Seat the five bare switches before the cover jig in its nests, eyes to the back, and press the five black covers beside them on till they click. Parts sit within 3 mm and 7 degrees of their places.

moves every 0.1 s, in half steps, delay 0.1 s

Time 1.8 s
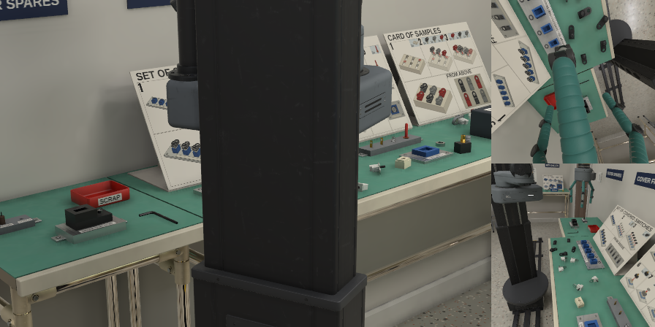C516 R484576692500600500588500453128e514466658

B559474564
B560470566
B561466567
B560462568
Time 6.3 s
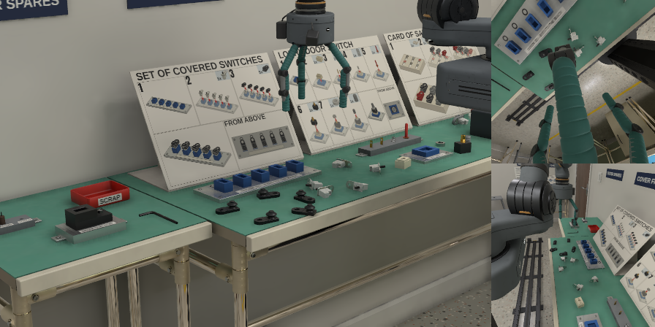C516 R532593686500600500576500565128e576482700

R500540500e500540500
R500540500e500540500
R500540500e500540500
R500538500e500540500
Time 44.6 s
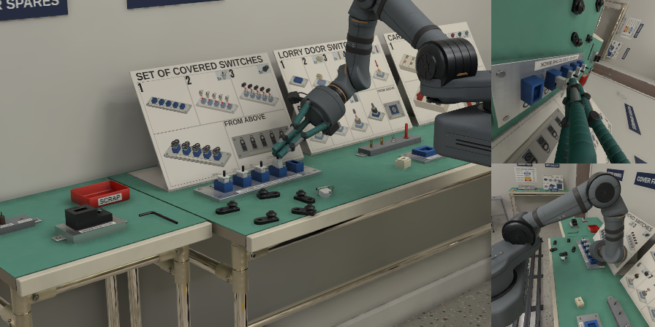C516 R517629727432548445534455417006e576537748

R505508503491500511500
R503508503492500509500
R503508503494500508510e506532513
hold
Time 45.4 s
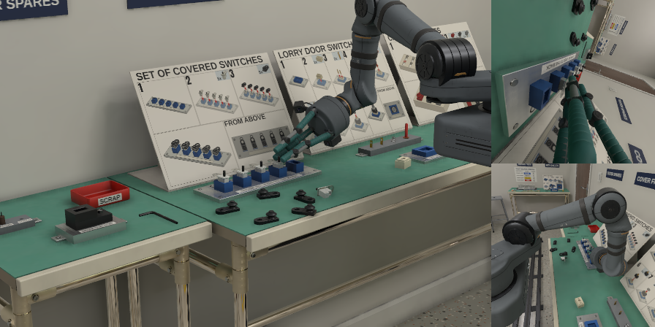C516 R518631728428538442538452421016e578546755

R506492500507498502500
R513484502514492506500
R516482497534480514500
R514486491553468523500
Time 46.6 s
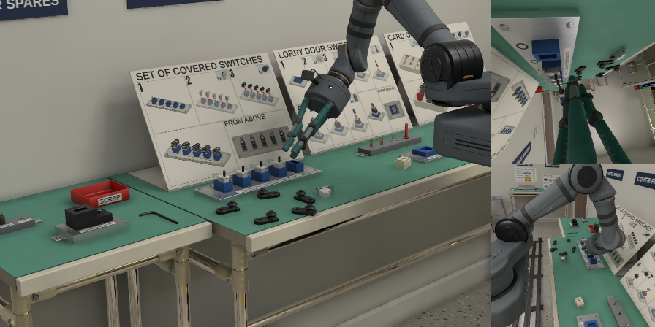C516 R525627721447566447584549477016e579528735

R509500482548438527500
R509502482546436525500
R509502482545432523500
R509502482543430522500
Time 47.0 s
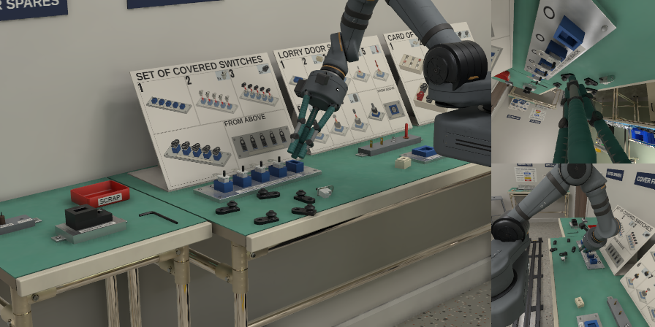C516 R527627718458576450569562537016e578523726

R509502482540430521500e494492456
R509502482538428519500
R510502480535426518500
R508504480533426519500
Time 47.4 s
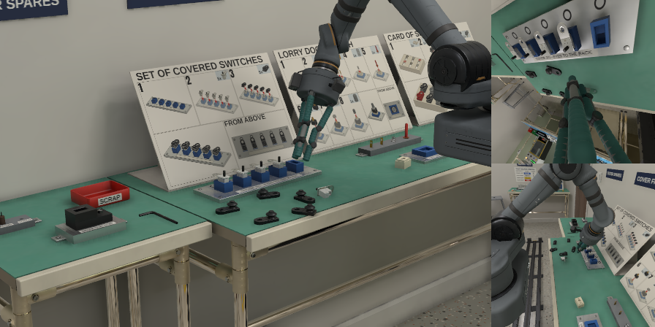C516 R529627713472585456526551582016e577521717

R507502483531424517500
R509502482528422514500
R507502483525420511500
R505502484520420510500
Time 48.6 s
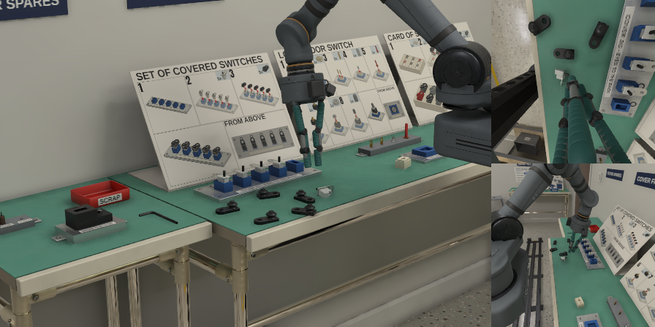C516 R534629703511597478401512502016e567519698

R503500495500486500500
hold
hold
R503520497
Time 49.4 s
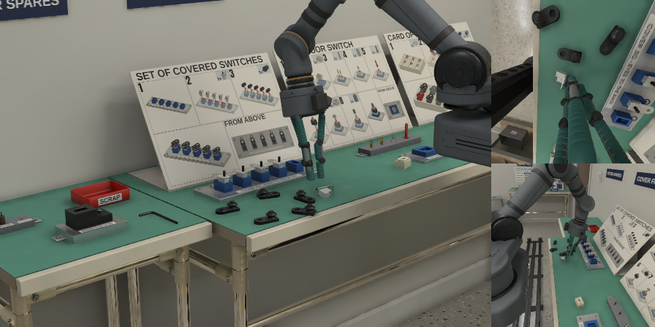C516 R536637700513597480401512492016e564522697

R504528494
R503516497
R501508497
hold
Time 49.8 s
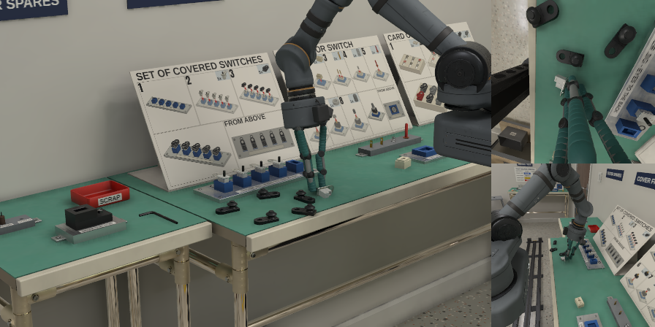C516 R536642699513597480401512492016e561525697

hold
R500500500500500500484
hold
hold
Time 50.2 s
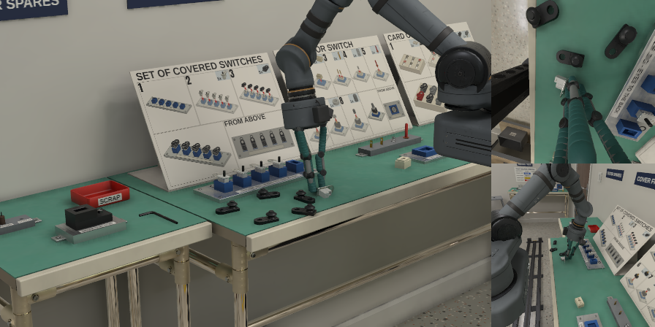C516 R536642699513597480401512492011e561525697

hold
hold
hold
hold
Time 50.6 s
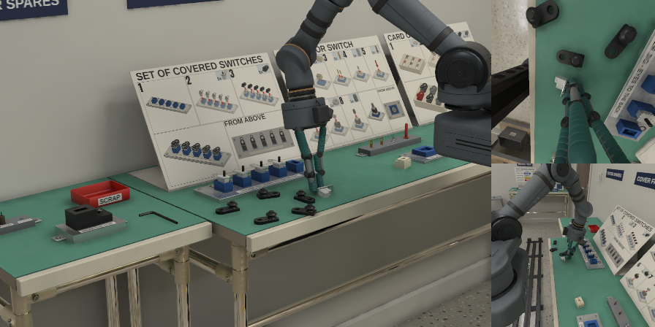C516 R536642699513597480401512492007e561525697

hold
hold
hold
R499484503500502500500
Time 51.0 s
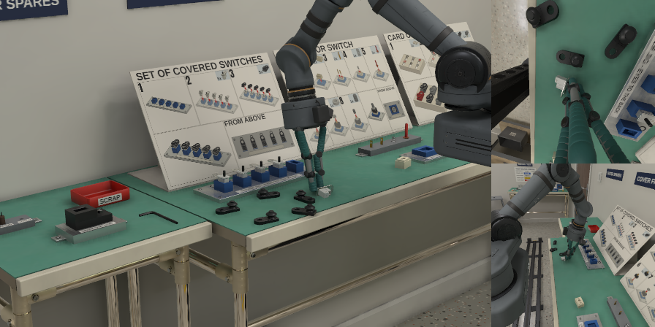C516 R536642699513597480401512492006e561525697

R498466507500510500500
R498460513499538498500
R497462518499564496500
R494470521497578497500
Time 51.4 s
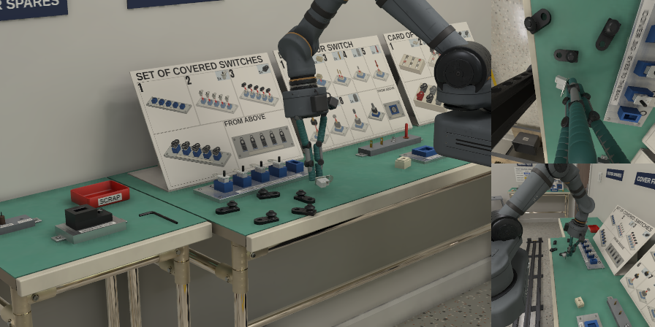C516 R536636701510597478402512512006e564522698

R495476523494584496500e531492517
R495482523491584492500
R495484523489582491500
R493486525487582492500
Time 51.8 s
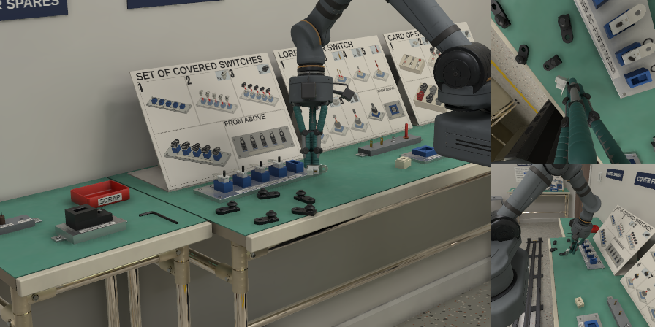C516 R535630706498596471428519567006e571519702

R493486525484582490500
R495488523481580487500
R495490525479580486500
R493490525476580485500
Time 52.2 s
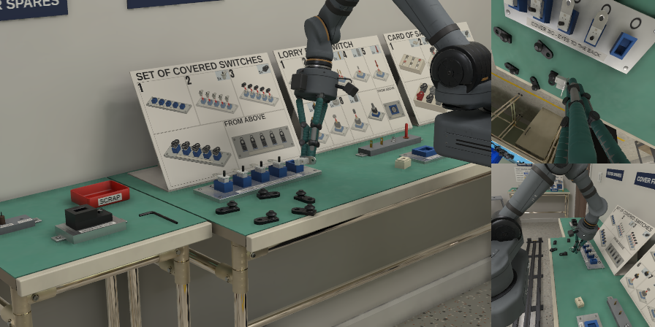C516 R533627712484592464490535593006e575518710

R493490525476578485500
R493492523474576483500
R493492523469576483500
R495492523467576481500
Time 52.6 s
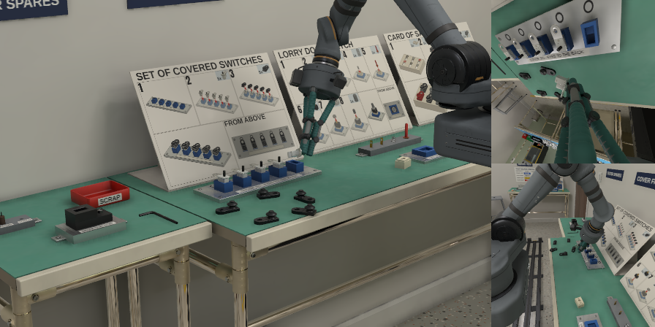C516 R532625718472586458547550572006e578518717

R495492525466574479500e514508529
R495492523464572478500e512512530
R493494523462570479500
R493496525459570477500
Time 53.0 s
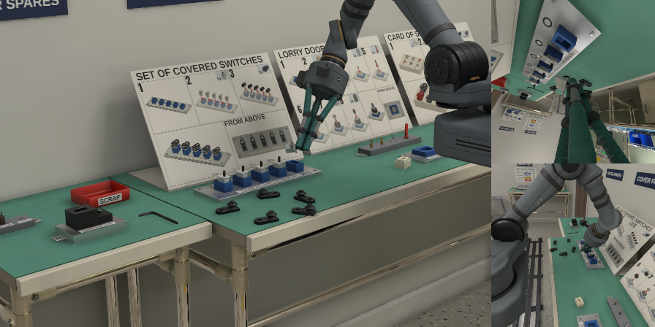C516 R530624723461579454583552520006e581520724

R495494523455568477500
R495494523452566475500
R494496521452564475500
R494498521452562473500
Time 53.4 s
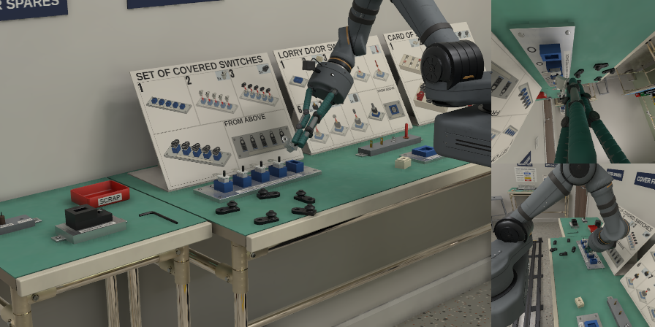C516 R529623727451571450587536466006e582522731

R494500521449560472500
R494500521445558473500
R496500520443556474500
R495502518445552473500
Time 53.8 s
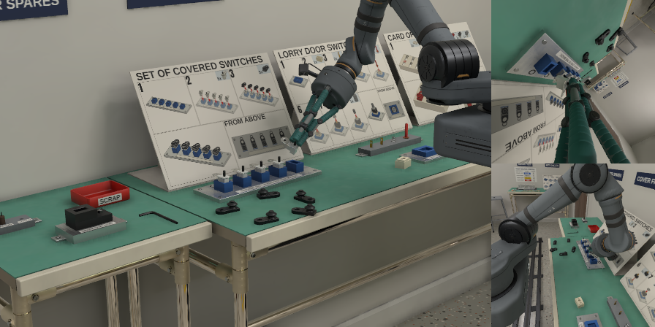C516 R528623732441562448565497424006e583526740

R495506516448546475500
R497510511462532481500
R499512509477518488500
R499510504490508495500
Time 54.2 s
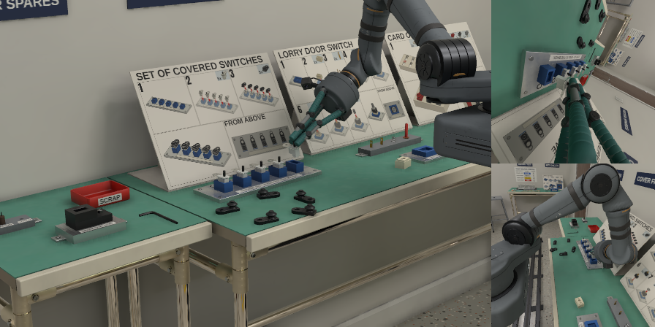C516 R527625735435553446536459416006e585532750

R500506500
R500504500
hold
R500502500
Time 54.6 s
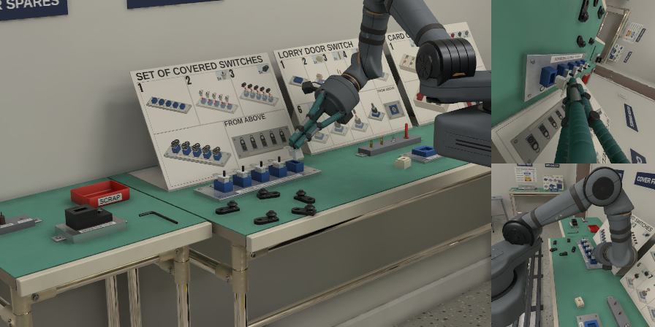C516 R527626735434553446534458416006e584533751

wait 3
R500502500
R501506502502502499500
R501508502e502506493
R500508500500502500500
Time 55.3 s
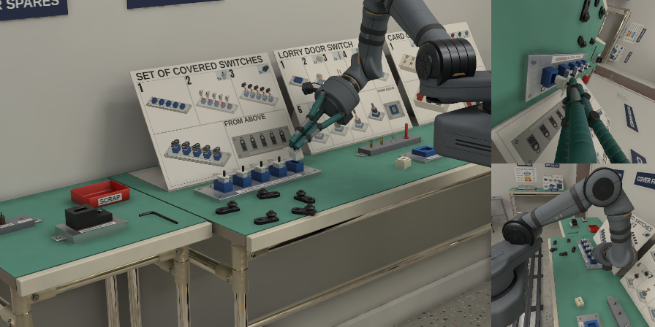C516 R527627735434553447534458416006e585534750

R499508498
R498508501
R498506501499500503500
R501506502494500508500
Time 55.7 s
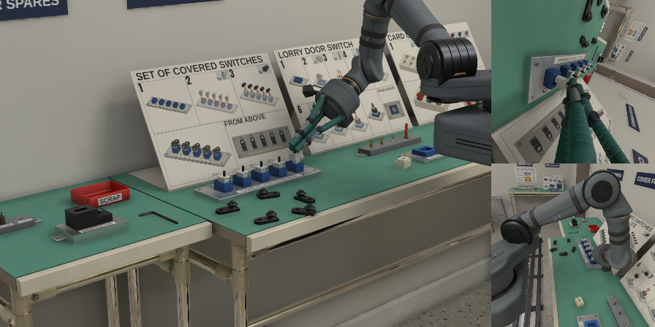C516 R527628735434553447533458416006e584536751

R505508503491500511500
R505508503489500512500
R503508503491500511500
R503508503493500511500
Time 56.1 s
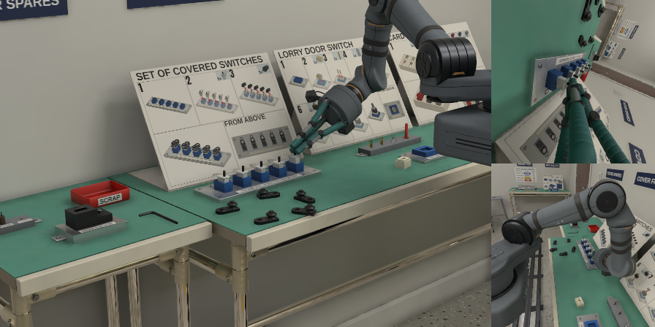C516 R528630736430544444537455418006e586543757

R504508501492500509510
R503506501496500506500
hold
hold
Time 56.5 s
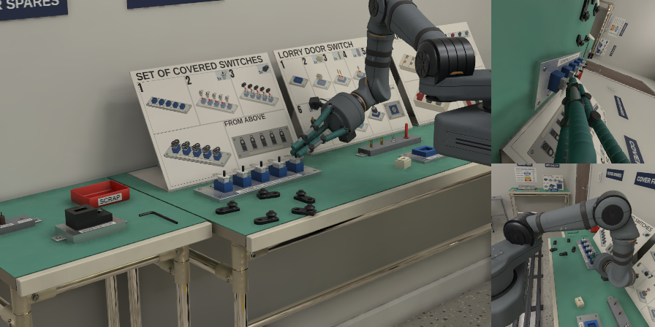C516 R529631736428538442540454420015e587547761

hold
hold
R503488501
R504476499504500499500
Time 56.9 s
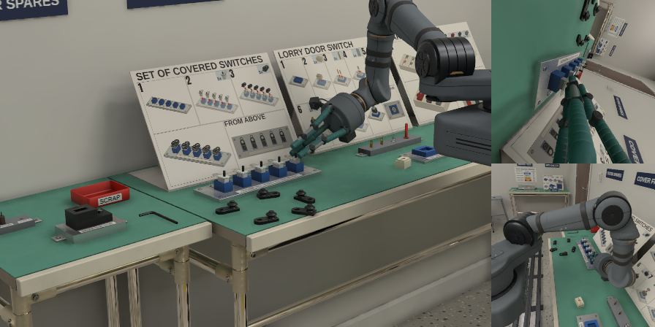C516 R529631736428538442540454420016e587546760

R500472487516496497500
R491476473530490495517
R483482459541484491500
R478490450547480489500
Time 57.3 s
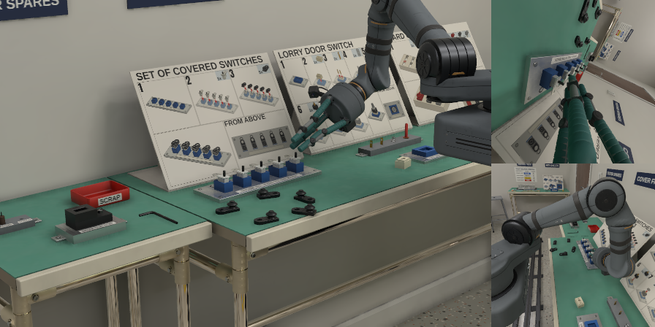C516 R528626733432549446542466416017e585532747

R470496440555474487500
R466500433558468484500
R462502428557464480500
R464504432552464479500
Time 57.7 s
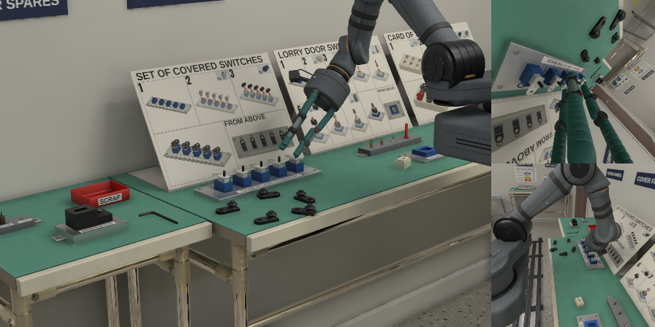C516 R522625721446573457556492417033e579521726

R467504443544466482500
R472504452536470482500
R476506457531474484500
R476506459528474483500
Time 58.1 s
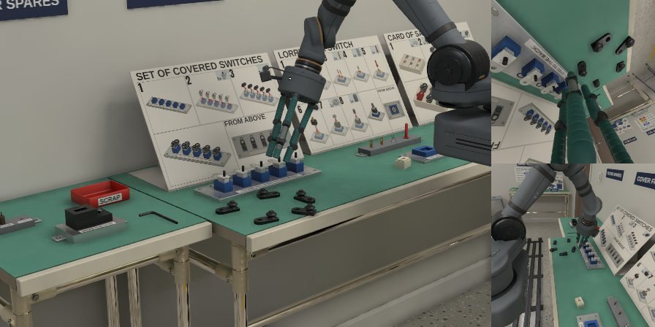C516 R515626708468591474575507435033e572515704

R478506459526472481500
R476508459527470479500
R477510461526470477500
R480510464523472480500
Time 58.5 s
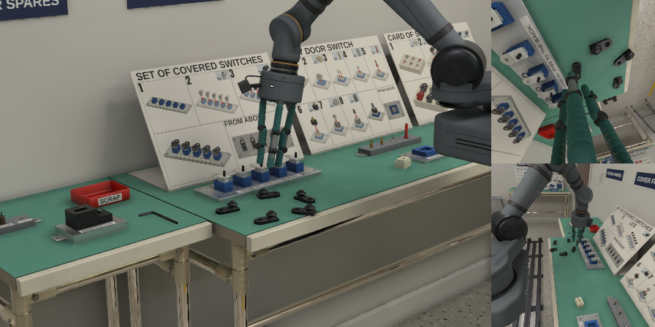C516 R509627698489599490590506457033e561519690

R486508477516480484500
R492506488510488491500
R497504497505494496500
hold
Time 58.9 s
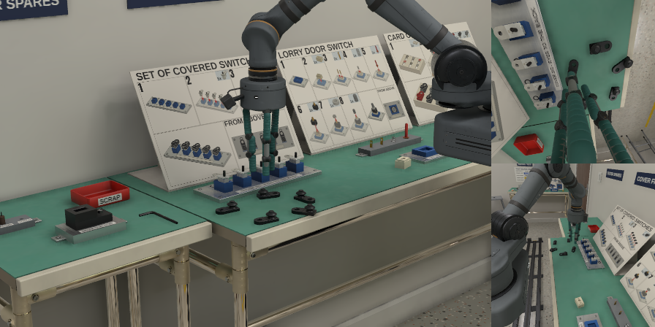C516 R506629693500600500595500470033e556524686

hold
R499518498498500501500
R499536498
R500544500
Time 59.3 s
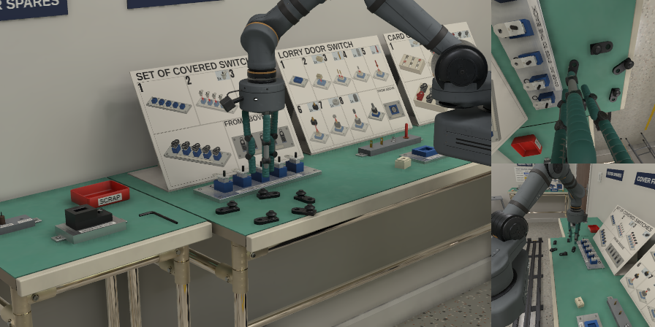C516 R506632693500600500596500471033e554525686

R498540501
R500534500
R500526500
R500518500
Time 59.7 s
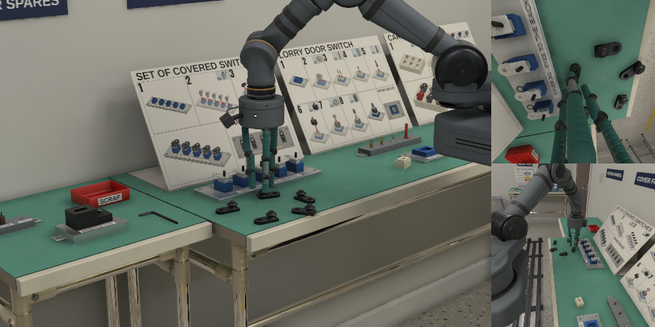C516 R506640693500600500596500471033e552529686

hold
R500502500
hold
R500500500500500500467
hold
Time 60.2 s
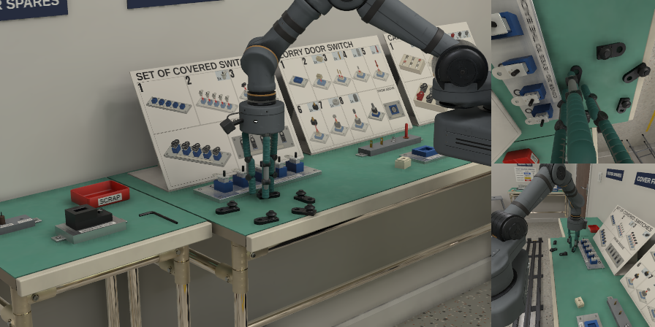C516 R506642693500600500596500471033e551530686

R500502500
hold
hold
hold
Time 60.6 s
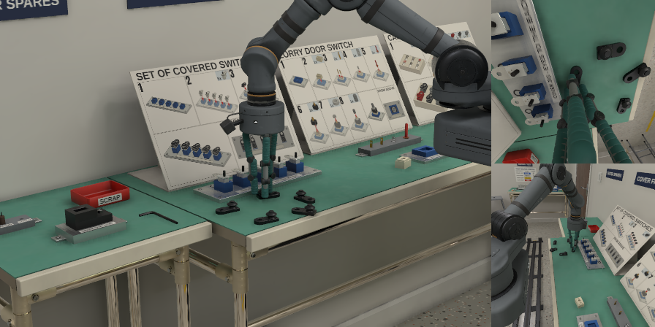C516 R506642693500600500596500471022e551530686

hold
hold
hold
hold
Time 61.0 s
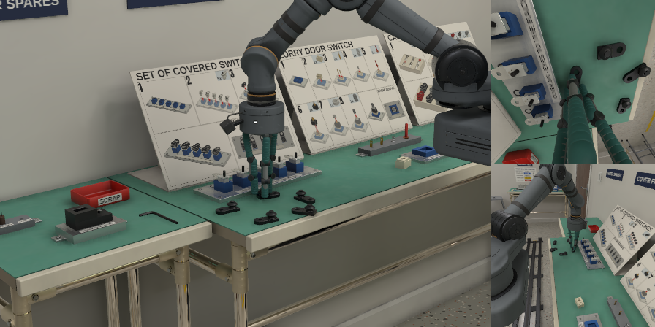C516 R506642693500600500596500471021e551530686

R500482500500498500500
R499464503500492500500e516486497
R493450511500468500500
R487446519500440500500
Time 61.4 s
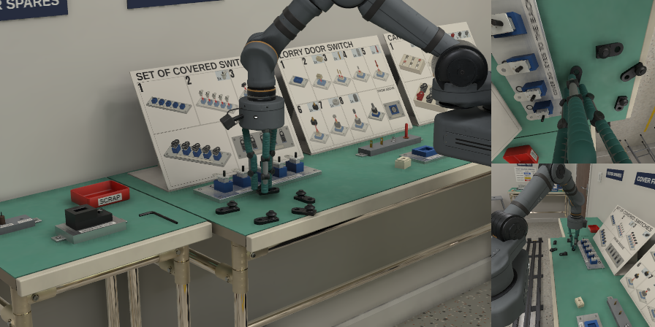C516 R506637693500600500597500476021e554527686

R483454524499424498500
R483466524499420498500
R483474524500418500500
R483480524500418500500
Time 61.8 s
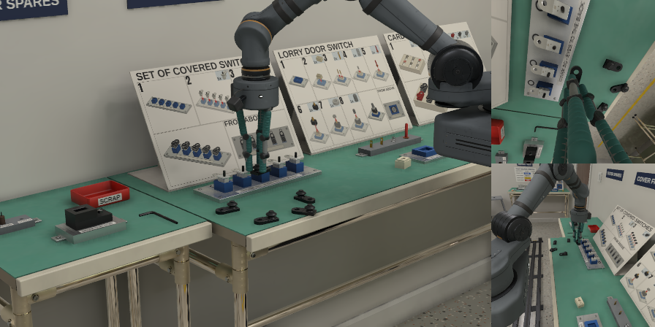C516 R503628698500600500597500525021e554525690

R483484524500418500500
R483486524500418500500
R485488524500418500500
R485492524500418500500
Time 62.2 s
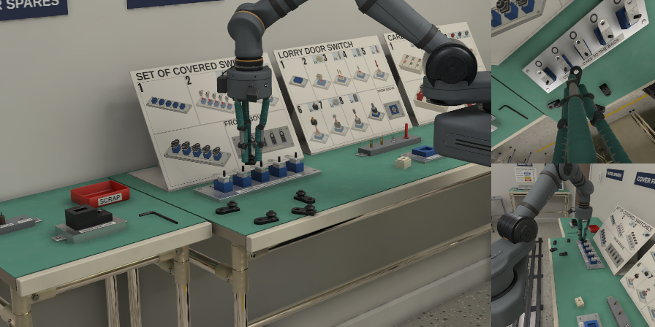C516 R499624703500600501563500577021e552525695

R484496522500420500500
R487502519499426498500
R491508511498448501500
R494512506498470501500
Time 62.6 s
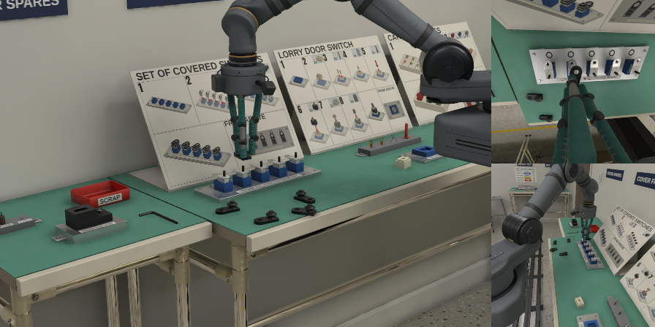C516 R496623708500600500504500600021e550527701

R499512503500486500500
R501508502
R500504500
R500502500
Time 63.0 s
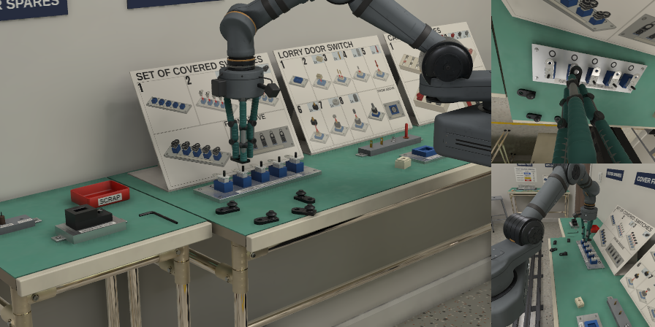C516 R495625709500600500494500600021e549528702

R500502500
hold
hold
R500506500
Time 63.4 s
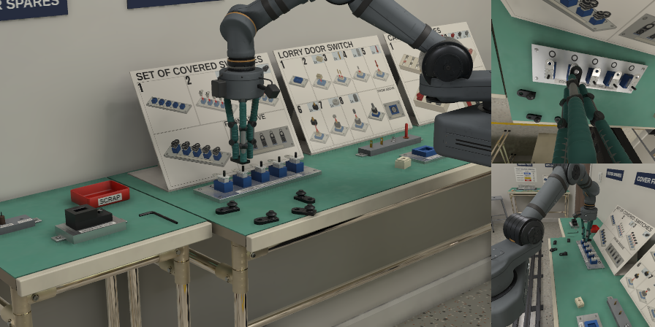C516 R495626709500600500495500600021e549528702

R499512498503500501500
R499514498
R500510500
R500512500
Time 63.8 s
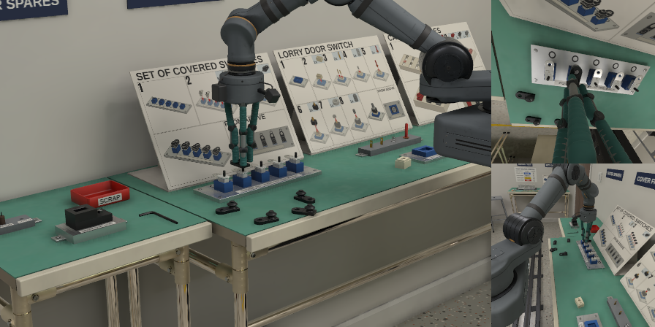C516 R495628709500600501495499600021e549529701

R500512500
R500508500
hold
hold
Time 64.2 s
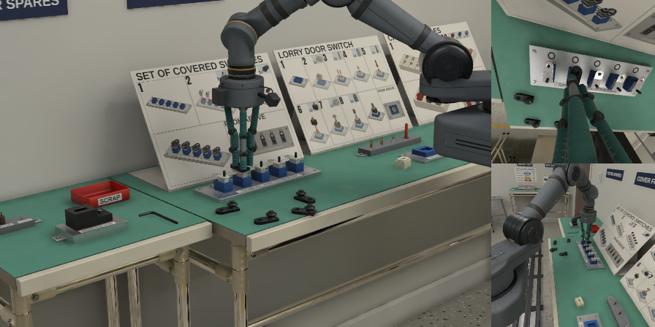C516 R495630709499600501495499600021e548529701

R500506500
R500510500
R500512500
R500512500
R499512498
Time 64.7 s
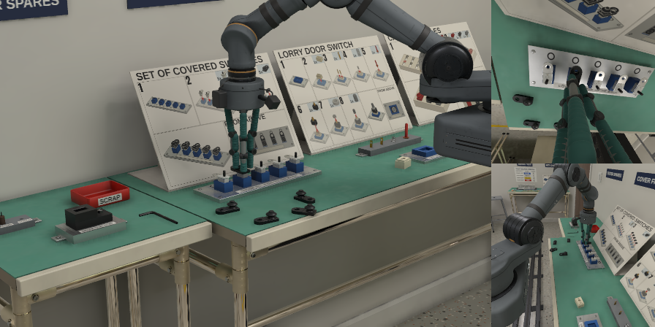C516 R495632709499600501495499600021e547530701

R499514498
R499508498
R500500500499500498512
R500496500
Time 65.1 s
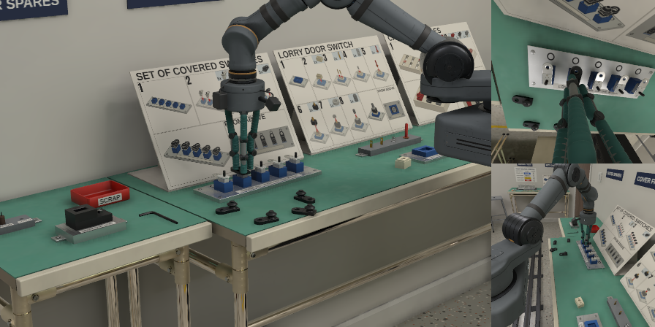C516 R495632709499600501495499600021e547530701

R500494500
R500494500
hold
hold
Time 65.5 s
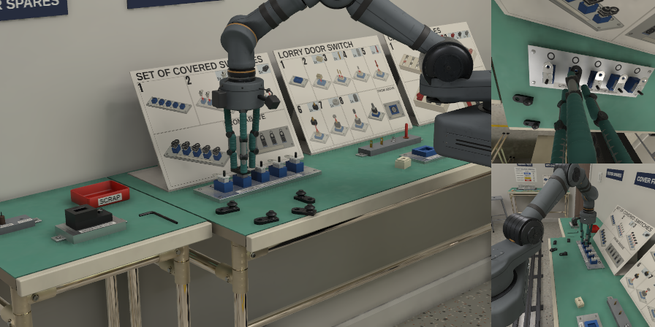C516 R495631709500600501495499600033e548530701

R499482496500498500500
R498466486500492500500
R493464452500466500500
R487474420500436500500
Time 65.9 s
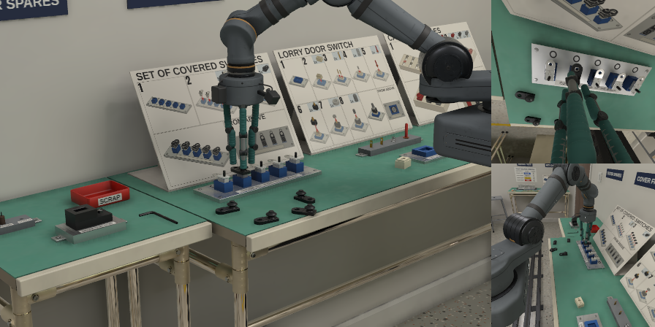C516 R495628707500600501492499600033e549529700

R484494398499420498500
R483510394499418498500
R482518399500420500500
R486520410500426500500
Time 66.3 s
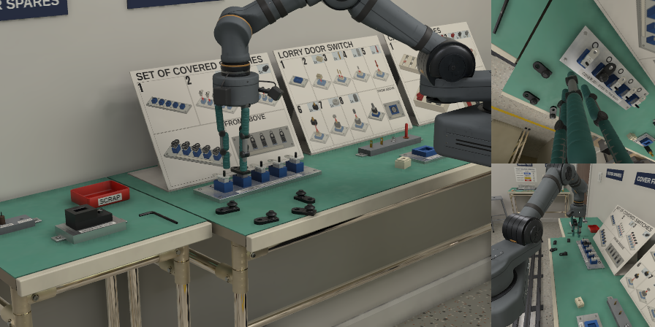C516 R492625687500600500441500581033e547531690

R491518438498446501500
R493514466498468501500
R496506487498484501500
hold
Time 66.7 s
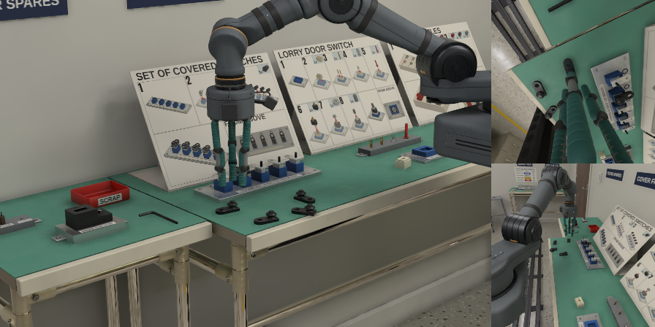C516 R489629673500600500412500548033e544537681

R500500500
hold
hold
hold
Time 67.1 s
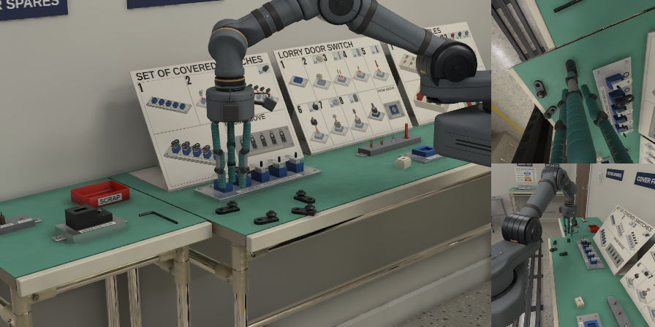C516 R489629672500600500412500547033e544536682

R500516500
R499534503
R499542503
R499542503
